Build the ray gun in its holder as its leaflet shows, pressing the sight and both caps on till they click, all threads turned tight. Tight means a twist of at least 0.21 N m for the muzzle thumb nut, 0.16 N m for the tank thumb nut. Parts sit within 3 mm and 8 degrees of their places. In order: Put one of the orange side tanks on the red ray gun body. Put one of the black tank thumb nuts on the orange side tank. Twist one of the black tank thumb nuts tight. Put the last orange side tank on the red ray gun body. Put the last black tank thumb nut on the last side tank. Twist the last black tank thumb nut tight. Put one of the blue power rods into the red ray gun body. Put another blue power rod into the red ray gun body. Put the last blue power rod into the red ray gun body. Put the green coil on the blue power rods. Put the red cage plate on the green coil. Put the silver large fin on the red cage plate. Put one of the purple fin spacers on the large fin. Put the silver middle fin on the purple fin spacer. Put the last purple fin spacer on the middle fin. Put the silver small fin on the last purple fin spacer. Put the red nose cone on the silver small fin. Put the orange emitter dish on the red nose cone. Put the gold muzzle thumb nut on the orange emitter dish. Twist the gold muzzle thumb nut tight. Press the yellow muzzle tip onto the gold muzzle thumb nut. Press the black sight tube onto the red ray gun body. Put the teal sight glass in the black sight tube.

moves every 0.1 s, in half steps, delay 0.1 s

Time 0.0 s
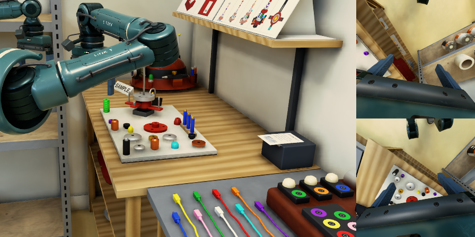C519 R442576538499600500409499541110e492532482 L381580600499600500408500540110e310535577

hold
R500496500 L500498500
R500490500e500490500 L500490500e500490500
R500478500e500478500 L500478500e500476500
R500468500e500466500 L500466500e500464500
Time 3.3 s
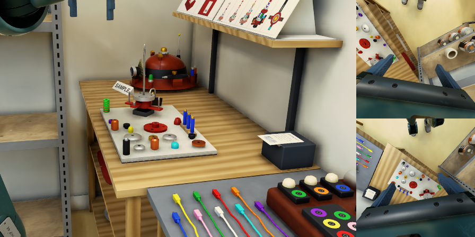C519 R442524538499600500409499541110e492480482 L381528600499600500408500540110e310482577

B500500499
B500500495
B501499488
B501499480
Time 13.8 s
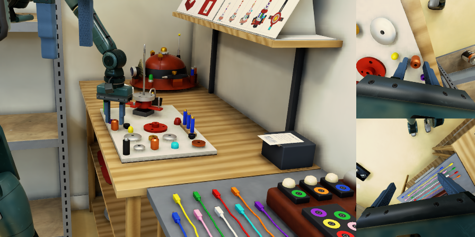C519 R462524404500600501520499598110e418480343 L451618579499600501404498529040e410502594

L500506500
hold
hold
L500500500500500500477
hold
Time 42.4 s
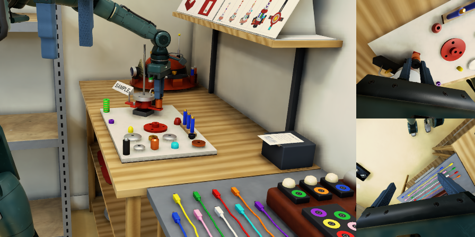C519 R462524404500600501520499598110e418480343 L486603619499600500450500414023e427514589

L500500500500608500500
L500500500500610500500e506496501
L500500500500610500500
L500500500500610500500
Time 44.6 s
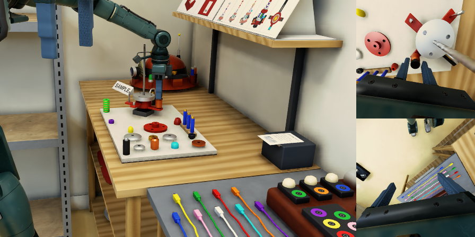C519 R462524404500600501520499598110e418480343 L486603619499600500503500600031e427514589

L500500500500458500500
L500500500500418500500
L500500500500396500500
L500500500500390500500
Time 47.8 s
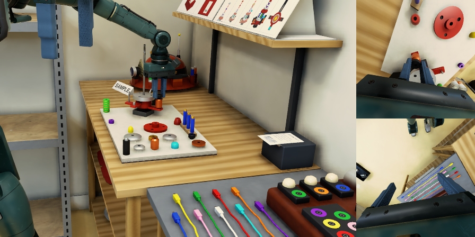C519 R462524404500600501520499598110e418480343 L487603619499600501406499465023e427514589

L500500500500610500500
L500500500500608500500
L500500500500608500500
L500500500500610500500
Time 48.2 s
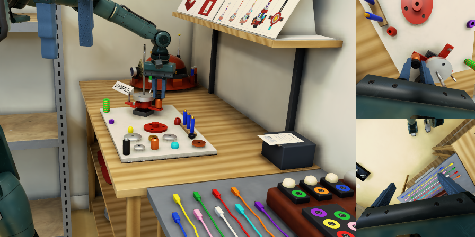C519 R462524404500600501520499598110e418480343 L487603619499600500409499541023e427514589

L500500500500610500500
L500500500500610500500
L500498500500610500500
L500498500500602500500
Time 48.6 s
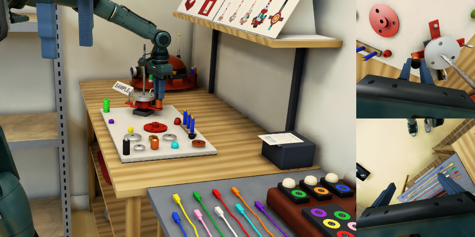C519 R462524404500600501520499598110e418480343 L487603619499600500465499594023e427514589

L500498500500564500500
L500500500502524499500
hold
L500498500500500500500
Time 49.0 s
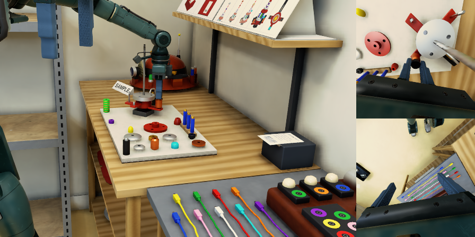C519 R462524404500600501520499598110e418480343 L487603619499600501503499600023e426514589

hold
hold
hold
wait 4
L498496501500500500510
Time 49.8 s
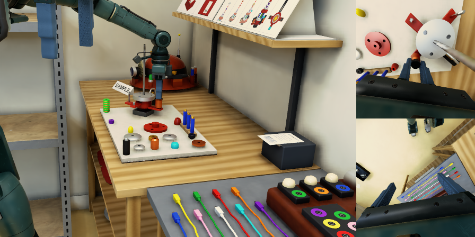C519 R462524404500600501520499598110e418480343 L487603619499600500503500600023e426514589

L498496501500500500509
L500498500
hold
L502502499500478500500
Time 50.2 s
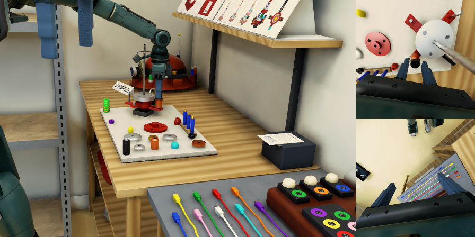C519 R462524404500600501520499598110e418480343 L486603619499600500503500600032e426514589

L500502500500436500500
L500500500500404500500
L500500500500392500500e503494500
L500500500500390500500
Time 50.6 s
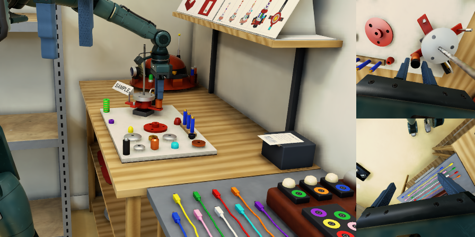C519 R462524404500600501520499598110e418480343 L487603619499600500456499590032e426514589

L500500500500390500500
L498500501500392500500
L500500500500392500500
L500500500498392501500
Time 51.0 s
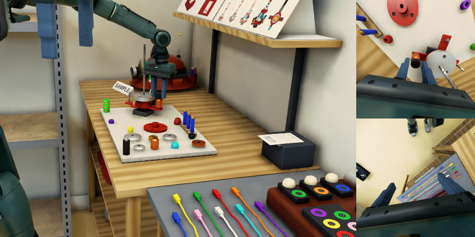C519 R462524404500600501520499598110e418480343 L487603619499600501405499532032e426514589

L499500498498390501500
L500500500500390500500
L500500500500390500500
L500500500500392500500
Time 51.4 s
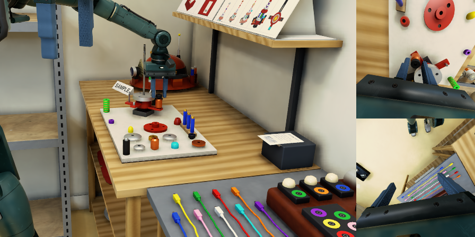C519 R462524404500600501520499598110e418480343 L486603619499600500410499456032e427514589

L500500500500390500500
L500500500500390500500
L500500500500392500500
L500500500500416500500
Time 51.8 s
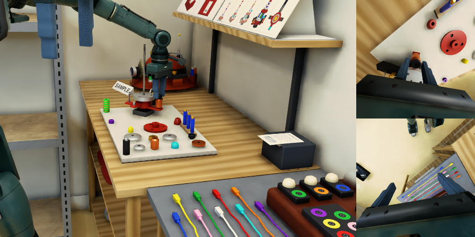C519 R462524404500600501520499598110e418480343 L486603619499600500468500405032e427514589

L500500500500456500500
hold
L500500500500498500500
L500500500500500500483
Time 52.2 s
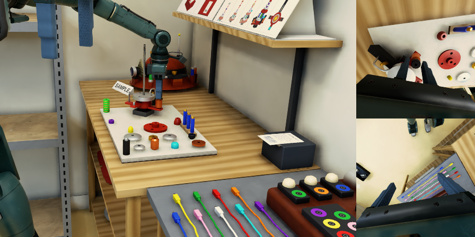C519 R462524404500600501520499598110e418480343 L486603619499600500497500400032e426514589

hold
hold
hold
L500500500500524500500
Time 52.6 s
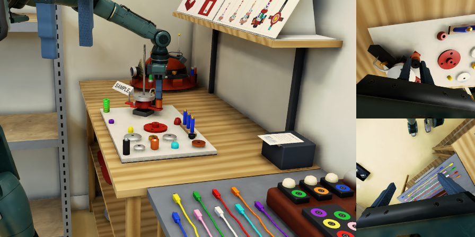C519 R462524404500600501520499598110e418480343 L486603619499600500497500400023e426514589

L500500500500566500500
L500500500500596500500e504492499
L500500500500608500500
L500500500500608500500
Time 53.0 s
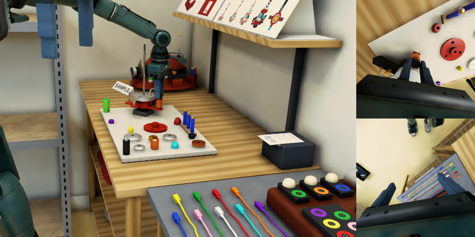C519 R462524404500600501520499598110e418480343 L486603619499600500450500414023e427513589

L500500500500608500500
L500500500500610500500
L500500500500610500500
L500500500500608500500
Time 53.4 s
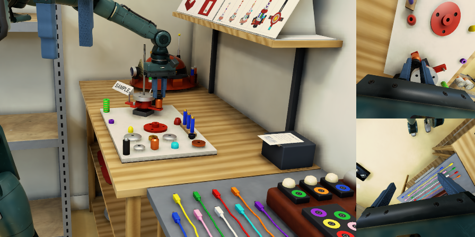C519 R462524404500600501520499598110e418480343 L487603619499600500403499474023e427514589

L500500500500608500500
L500498500500610500500
L500498500500610500500
L500498500500610500500
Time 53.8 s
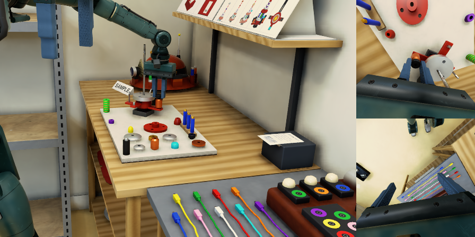C519 R462524404500600501520499598110e418480343 L487603619499600500414499550023e427514589

L500498500502610499500
L500500500502610499500
L501500502500608500500
L501500502500586500500
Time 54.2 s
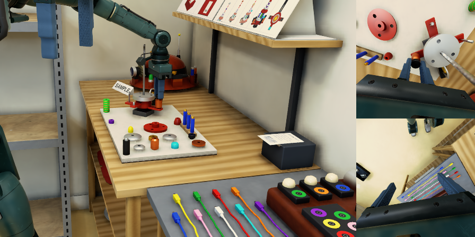C519 R462524404500600501520499598110e418480343 L486603619499600500475499597023e427514589

L500500500500544500500
hold
hold
hold
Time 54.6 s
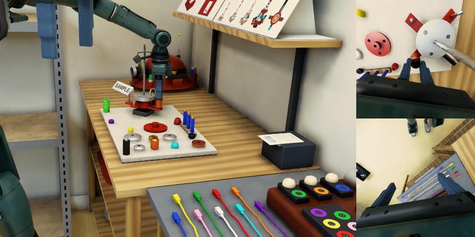C519 R462524404500600501520499598110e418480343 L487603619499600500503500600023e427514589

hold
L498500501
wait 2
L498500501500500500510
L498500501500500500509
hold
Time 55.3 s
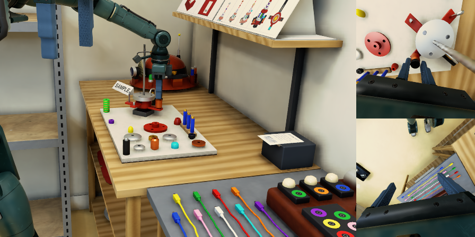C519 R462524404500600501520499598110e418480343 L486603619499600500503500600032e426514589

hold
L502500499500476500500
L502500499500434500500
L500500500500404500500
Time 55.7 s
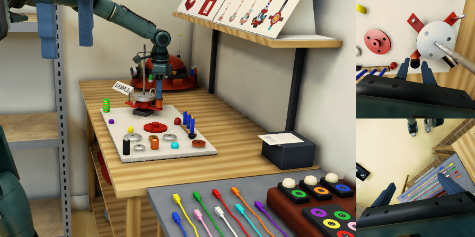C519 R462524404500600501520499598110e418480343 L486603619499600500483499598032e426514589

L500500500500394500500
L500500500500392500500
L500500500500390500500
L500502500500392500500e506496501
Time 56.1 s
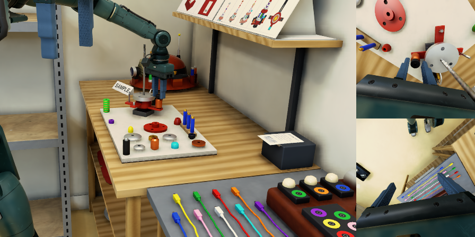C519 R462524404500600501520499598110e418480343 L486603619499600501419499558032e426514589

L500500500500390500500
L501498502500414500500
L498500501500456500500
hold
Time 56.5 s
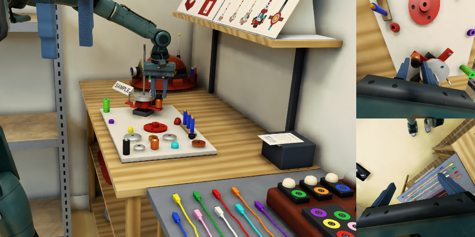C519 R462524404500600501520499598110e418480343 L486603619499600501400499504032e427514589

hold
L502500499500500500483
hold
hold
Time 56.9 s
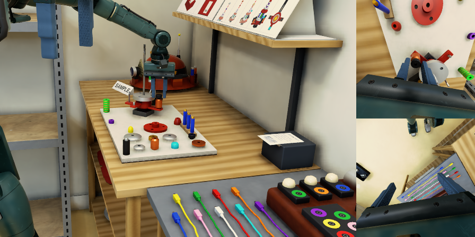C519 R462524404500600501520499598110e418480343 L487603619499600501400499503023e427514589

hold
hold
hold
L500500500500522500490
L500500500500562500500
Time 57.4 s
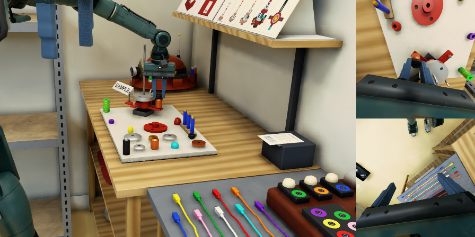C519 R462524404500600501520499598110e418480343 L487603619499600501400499508023e427514589

L500500500500590500500
L500500500500600500500
L500500500500602500500
L498500501500602500500
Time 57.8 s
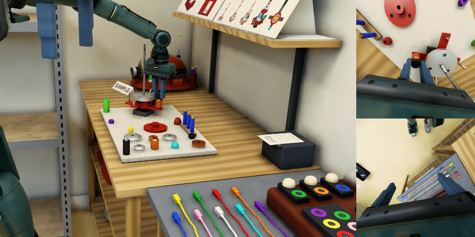C519 R462524404500600501520499598110e418480343 L487603619499600500428499569022e427514589

L498500501500604500500
L498500501500604500500
L498500501501582502500
L497500503503544500500
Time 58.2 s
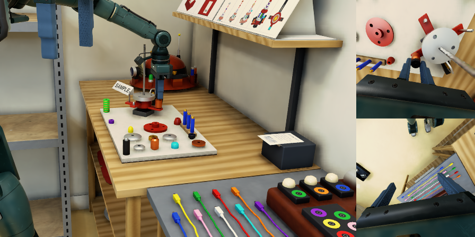C519 R462524404500600501520499598110e418480343 L487603618499600500487500599023e427514589

hold
L498500504500502500500
hold
hold
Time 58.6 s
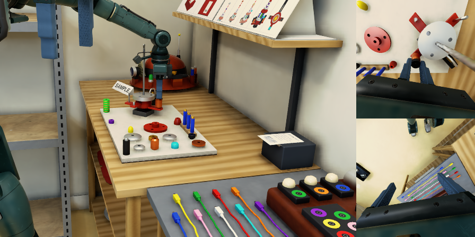C519 R462524404500600501520499598110e418480343 L487603619499600500493500600022e426514589

hold
L499500498500500500510
hold
L500500500
hold
